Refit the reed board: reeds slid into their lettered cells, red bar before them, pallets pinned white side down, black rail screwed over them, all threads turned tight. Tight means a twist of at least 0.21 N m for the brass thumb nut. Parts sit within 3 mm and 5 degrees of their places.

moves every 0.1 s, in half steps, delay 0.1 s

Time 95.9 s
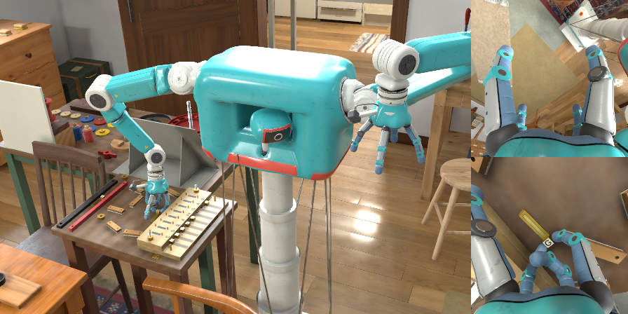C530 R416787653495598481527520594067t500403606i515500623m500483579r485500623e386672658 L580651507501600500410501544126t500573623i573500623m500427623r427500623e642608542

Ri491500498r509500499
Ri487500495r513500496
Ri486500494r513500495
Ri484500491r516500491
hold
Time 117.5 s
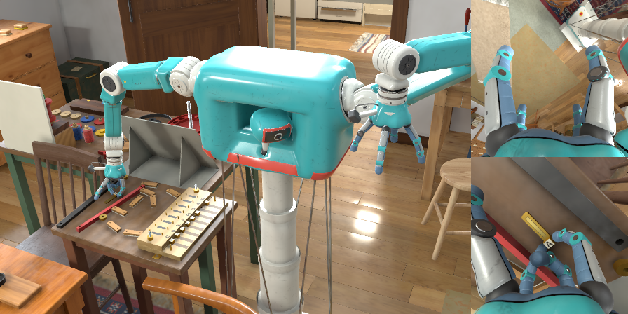C530 R369787684489598484555519581067t500402606i515500623m500483579r485500623e394668678 L580651507501600500410501544126t500573623i573500623m500427623r427500623e642608542

hold
R500502500i495500500r505500500
Ri488500496r513500495
Ri487500495r514500494
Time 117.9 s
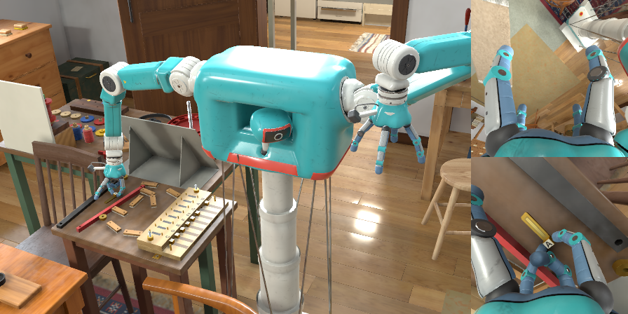C530 R369787684489598484555519581067t500402606i514500623m500483579r487500624e394668678 L580651507501600500410501544126t500573623i573500623m500427623r427500623e642608542

Ri486500493r515500492
Ri485500493r516500490
hold
hold
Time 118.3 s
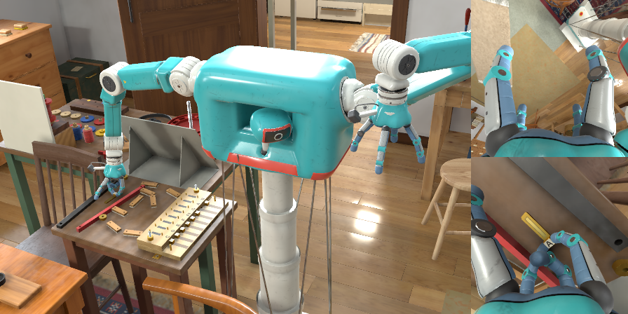C530 R369787685489598484555519581067t500402606i512500623m500483579r489500623e394668678 L580651507501600500410501544126t500573623i573500623m500427623r427500623e642608542

Ri485500492r515500491
hold
hold
R500480500
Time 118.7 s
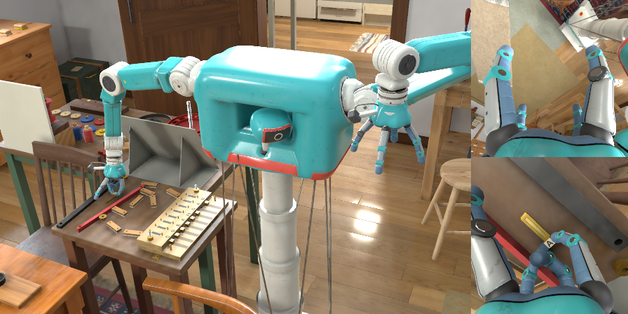C530 R369787685489598484555519581067t500402606i512500624m500483579r490500622e394668678 L580651507501600500410501544126t500573623i573500623m500427623r427500623e642608542

R500452500
R502426501500502500500
R510414501
R532426499500506500500
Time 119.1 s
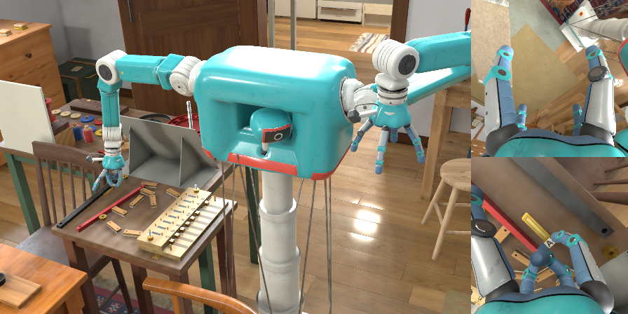C530 R370774685489598484556519581067t500402606i512500624m500483579r490500622e393657678 L580651507501600500410501544126t500573623i573500623m500427623r427500623e642608542

R558452497497514501500
R577478498497522501500
R586494497497530501500
R596502494497536501500
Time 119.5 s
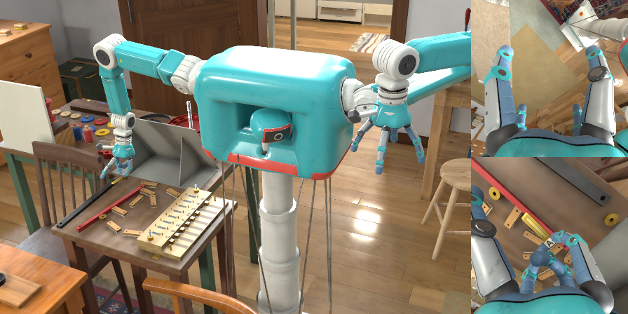C530 R383765684487598485565520573067t500402606i512500624m500483579r490500622e393644678 L580651507501600500410501544126t500573623i573500623m500427623r427500623e642608542

R609504492497544503500
R619504489499548504500
R621502481499548504500
R619502474499548504500
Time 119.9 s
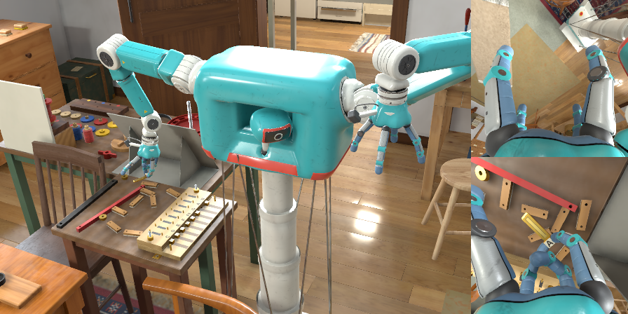C530 R407765682480597488585523548067t500402606i512500624m500483579r490500622e395645681 L580651507501600500410501544126t500573623i573500623m500427623r427500623e642608542

R618502467499548502500
R614502460499548502500
R609502450499548504500
R605502438501548504500
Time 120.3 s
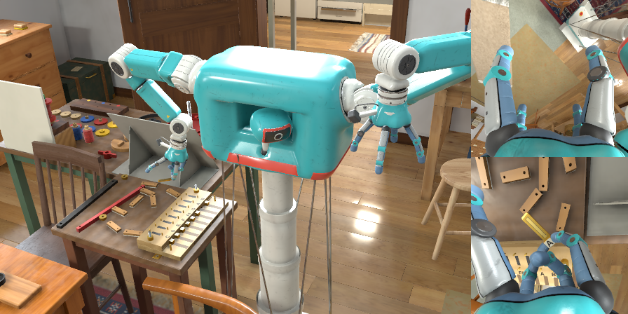C530 R433765674475597496596525514067t500402606i512500624m500483579r490500622e401657689 L580651507501600500410501544126t500573623i573500623m500427623r427500623e642608542

R598502427501548504500
R591502418501548504500
R586502414501548504500
R581506414501546504500
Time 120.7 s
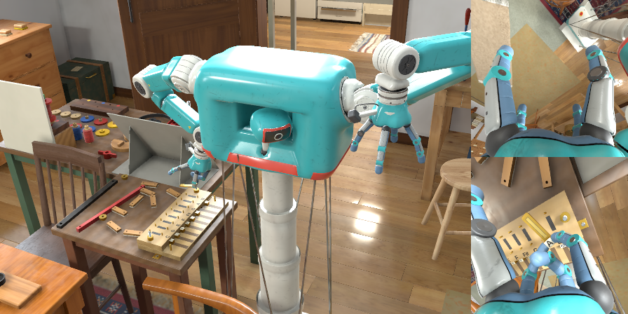C530 R451765661472596504595528484067t500402606i512500624m500483579r490500622e417679697 L580651507501600500410501544126t500573623i573500623m500427623r427500623e642608542

R572512424501536503500
R557528442501524503500
R537554462501514503500
R517568481
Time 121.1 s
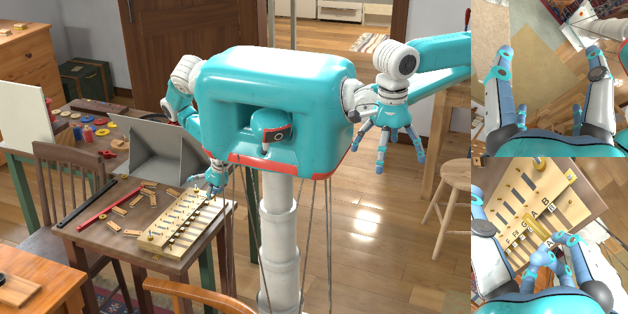C530 R468769644472595513585531458067t500402606i512500624m500483579r490500622e439703694 L580651507501600500410501544126t500573623i573500623m500427623r427500623e642608542

R506562494500502500500
R501542498
R500520500
hold
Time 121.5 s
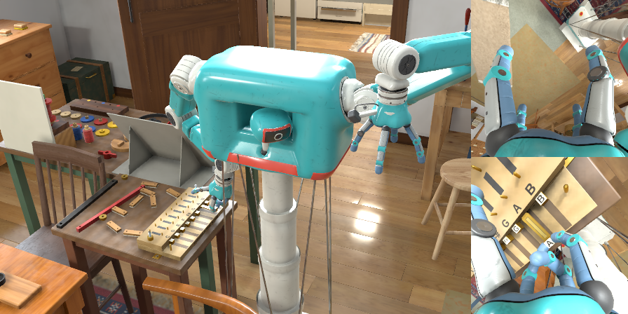C530 R469780642472595514584531456067t500402606i512500624m500483579r490500622e443708690 L580651507501600500410501544126t500573623i573500623m500427623r427500623e642608542

hold
hold
R498506499501500490500
R498510499504500482500
R496512499505500480500
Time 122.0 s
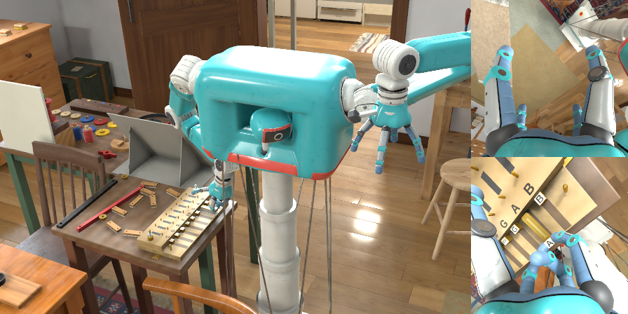C530 R470781642475596514585529457067t500402606i512500624m500483579r490500622e442708690 L580651507501600500410501544126t500573623i573500623m500427623r427500623e642608542

R498512499505500480500
R492508504502500488500
R485504507
R474502514496500501500
